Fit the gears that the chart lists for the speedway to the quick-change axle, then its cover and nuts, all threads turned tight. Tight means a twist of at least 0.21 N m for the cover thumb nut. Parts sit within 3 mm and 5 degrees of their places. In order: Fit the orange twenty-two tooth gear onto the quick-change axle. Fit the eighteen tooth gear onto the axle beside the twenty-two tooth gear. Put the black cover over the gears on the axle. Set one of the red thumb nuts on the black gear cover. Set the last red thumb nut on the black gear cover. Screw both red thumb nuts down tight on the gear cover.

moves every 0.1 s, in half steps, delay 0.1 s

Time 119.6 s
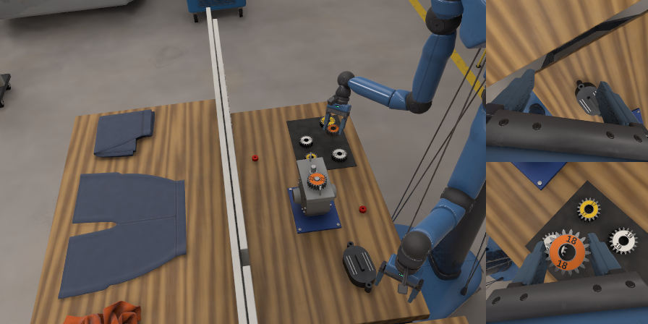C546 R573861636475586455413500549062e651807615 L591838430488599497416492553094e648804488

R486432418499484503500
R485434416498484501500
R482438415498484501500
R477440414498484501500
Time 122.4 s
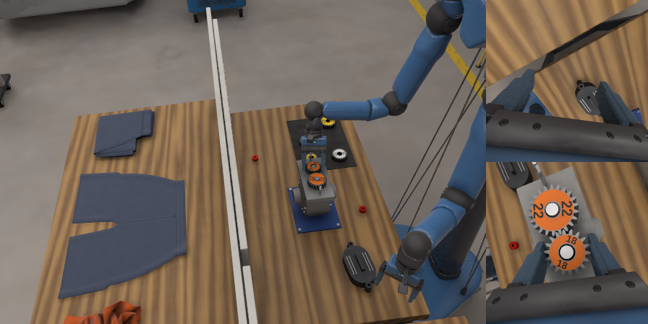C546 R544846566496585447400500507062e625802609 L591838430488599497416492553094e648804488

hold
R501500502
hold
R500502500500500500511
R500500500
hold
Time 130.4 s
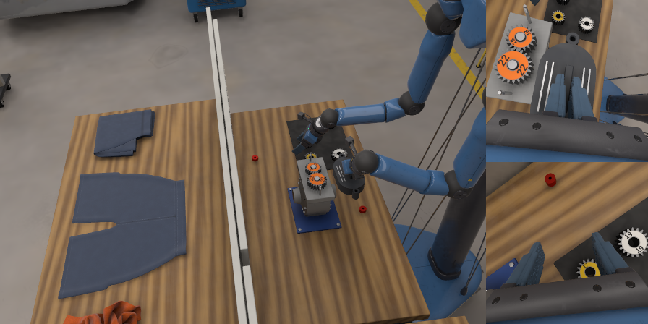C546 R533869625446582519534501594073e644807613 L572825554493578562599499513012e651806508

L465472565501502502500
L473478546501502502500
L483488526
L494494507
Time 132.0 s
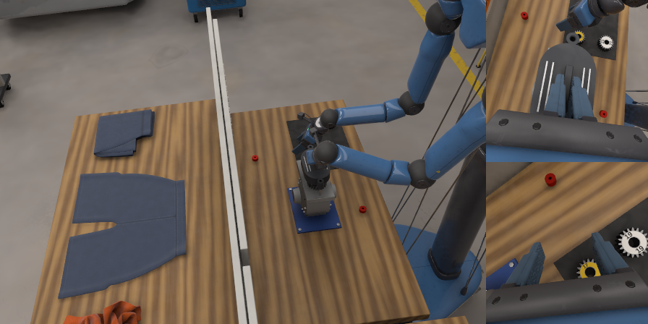C546 R533869625446582519534501594073e644807613 L545828562494578563599499511012e626799512

L500536500
L500534500
L502528499
L502522499
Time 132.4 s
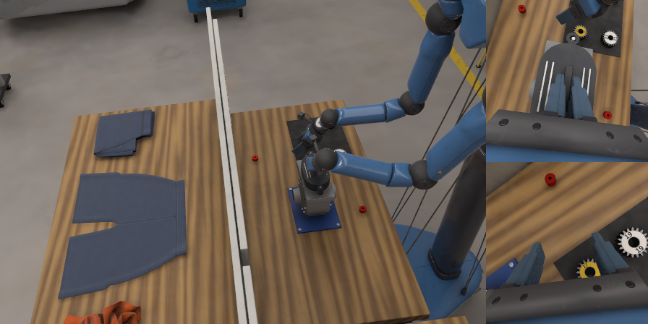C546 R533869625446582519534501594073e644807613 L545837562494578562599500511012e627799512

L502510499
hold
hold
hold
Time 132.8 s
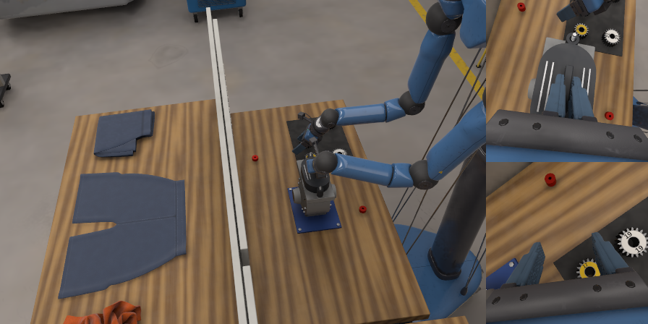C546 R533869625446582519534501594073e644807613 L545838562493578563599500511012e627799512

L502502499500500500512
hold
hold
hold
L500500500
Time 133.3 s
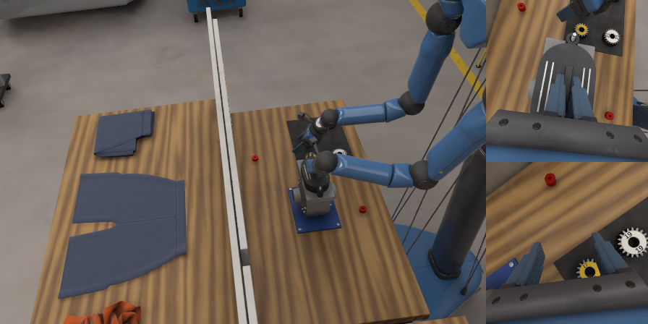C546 R533869625446582519534501594073e644807613 L545838562493578563599500511016e628799512

hold
hold
hold
L502470499
L509444496
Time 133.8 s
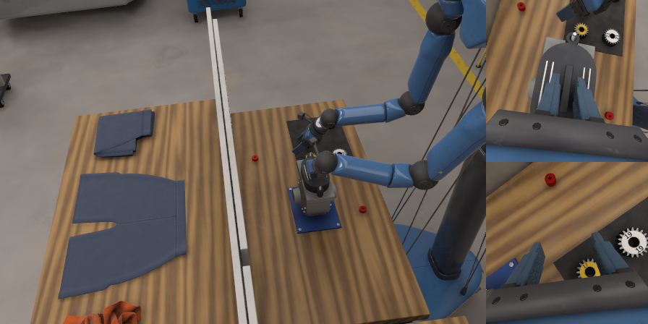C546 R533869625446582519534501594073e644807613 L545837562494578563599500511024e627799512

L537446485
L566464471
L580488458
L581516451
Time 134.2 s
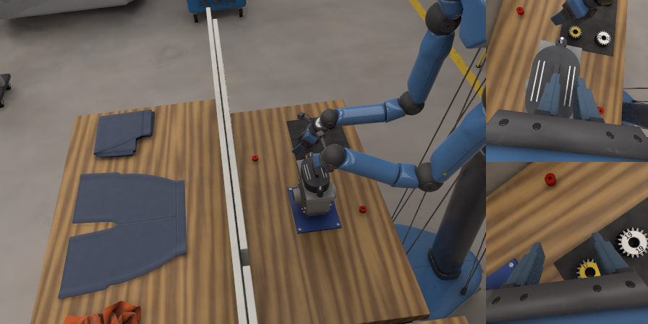C546 R533869625446582519534501594073e644807613 L553828559493578562599500511024e634802510

L568544448
L551562445
L538574444
L530580446
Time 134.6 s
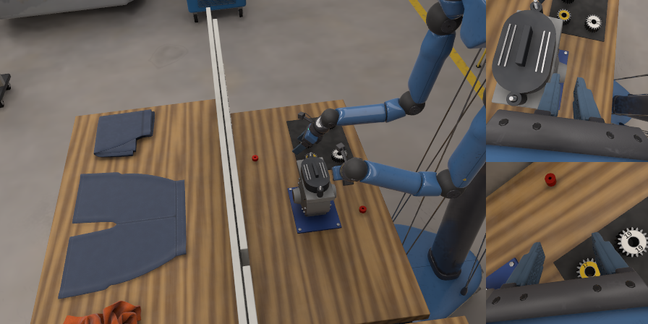C546 R533869625446582519534501594073e644807613 L568836547493578563599500511024e650806506

R500500500 L525584446
L524582447
L521578450
L518572454
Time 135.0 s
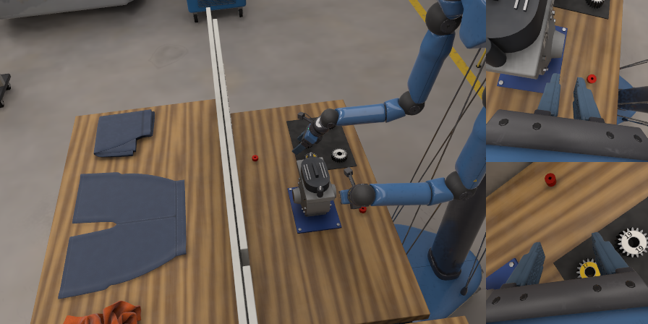C546 R533869625446582519534501594073e644807613 L574854535494577563599500511024e657807505

L513558463
L508542474
L505522487
hold
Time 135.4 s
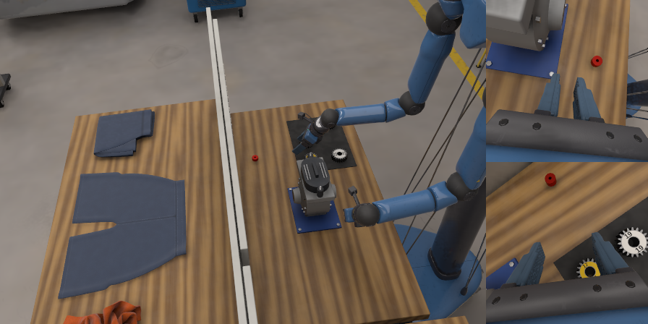C546 R533869625446582519534501594073e644807613 L577867527493577563599500510024e658807505

hold
hold
hold
hold
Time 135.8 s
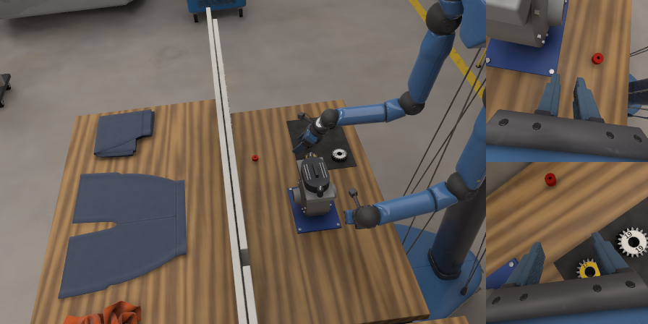C546 R533869625446582519534501594073e644807613 L577868526493578563599500511024e658807505

B499496504
B498489511
B497481519
R501500506500500500500 B496474527
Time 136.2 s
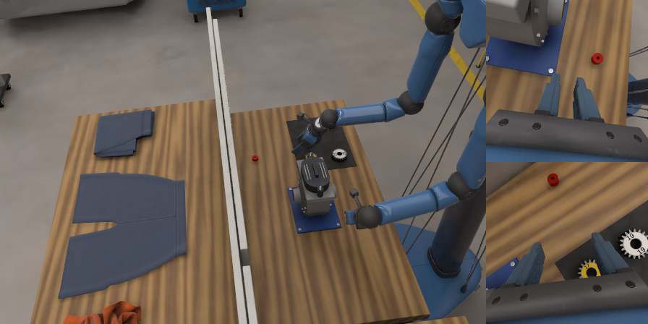C546 R532869624446582518532500595073e643807615 L578868526492578563599500513024e659807506

B495467533
B494461539
B494456544
B493453548
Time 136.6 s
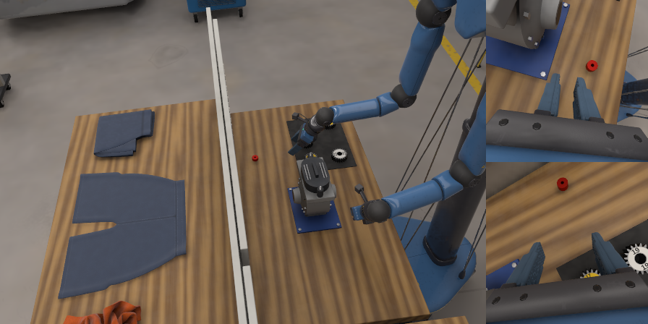C546 R527869624444582512521500598073e639807625 L583868532485578561597500524024e665807519

B493451551
R500500500 B493450553
B494449553
B494449552
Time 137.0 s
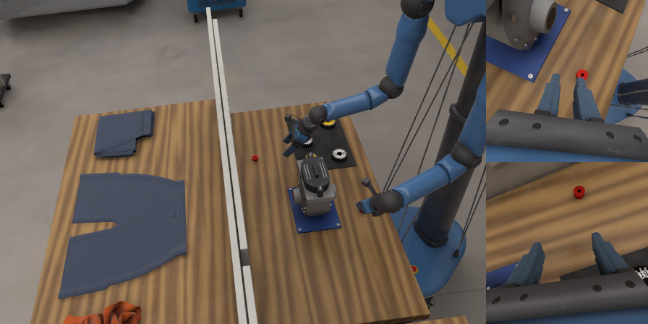C546 R519869621443582503505500600073e630807640 L589868539476578558592500539024e672807539

B493451550
B493455546
B494459542
B495464537
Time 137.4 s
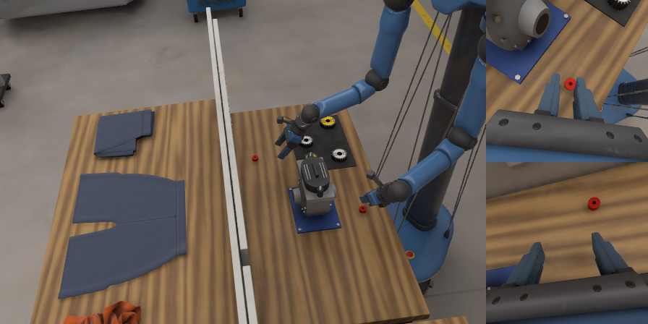C546 R511869618443582493489501599073e616807656 L594868549466578553584500554024e676807565

B496471531
B496478524
B497485516
B498491509
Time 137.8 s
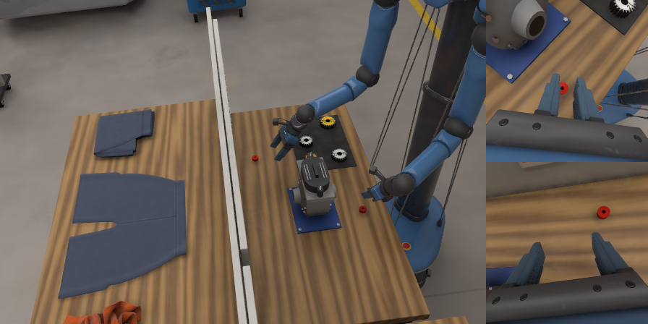C546 R508869615444582489481501598073e610807661 L596868553463578550580500560024e677807574

hold
hold
hold
hold
